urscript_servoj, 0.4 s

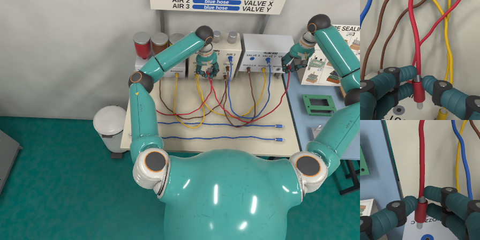R joints 109 73 -62 77 96 -106 -53, 573 -333 194, 3 0 -100, 12 99 0, 7, tips 0 -11 143, 12 12 145, -12 13 146. L joints 107 40 -56 76 89 -96 -23, 576 26 139, 6 -19 -98, -12 97 -20, 6, tips 0 10 144, 12 -12 146, -12 -14 146. Torso joints 415. Base. Camera -153 159 951, 51 -1 -86, 2 -100 2
servoj([1.8973, 1.2709, -1.0749, 1.3369, 1.6710, -1.8452, -0.9206]) # right
rq_move(241) # right
set_thumb([0.000, -0.011, 0.143]) # right
set_index([0.012, 0.012, 0.145]) # right
set_middle([-0.012, 0.013, 0.146]) # right
servoj([1.8757, 0.6960, -0.9718, 1.3351, 1.5601, -1.6761, -0.3970]) # left
rq_move(243) # left
set_thumb([0.000, 0.010, 0.144]) # left
set_index([0.012, -0.012, 0.146]) # left
set_middle([-0.012, -0.014, 0.146]) # left
set_torso([0.415])
set_base([0.000, 0.000, 0.0000])

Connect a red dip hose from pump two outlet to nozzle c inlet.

servoj([1.7899, 1.1930, -1.0906, 1.2343, 1.5971, -1.7233, -1.1678]) # right
rq_move(255) # right
set_thumb([0.000, 0.002, 0.136]) # right
set_index([0.012, 0.000, 0.140]) # right
set_middle([-0.012, -0.001, 0.140]) # right
servoj([1.8813, 0.5744, -0.9941, 1.1121, 1.5198, -1.6115, -0.6787]) # left
rq_move(255) # left
set_thumb([0.000, -0.006, 0.135]) # left
set_index([0.012, 0.003, 0.140]) # left
set_middle([-0.012, 0.003, 0.139]) # left
set_base([0.000, 0.000, 0.0002])
